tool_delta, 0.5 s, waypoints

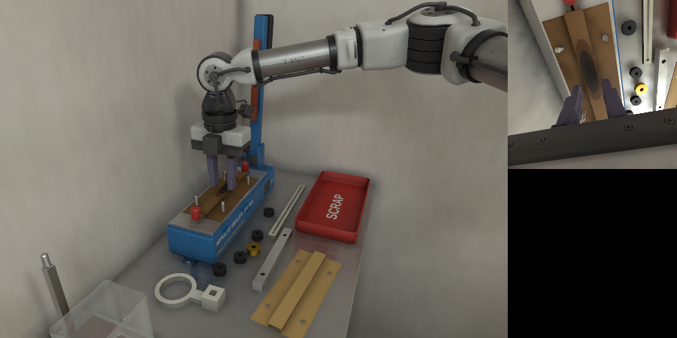R -65 326 625, 0 100 0, 92 0 -39, 30. Base. Camera 428, 0 43 90, 100 0 0

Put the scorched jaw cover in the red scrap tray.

R500500517501500500487 B500500499
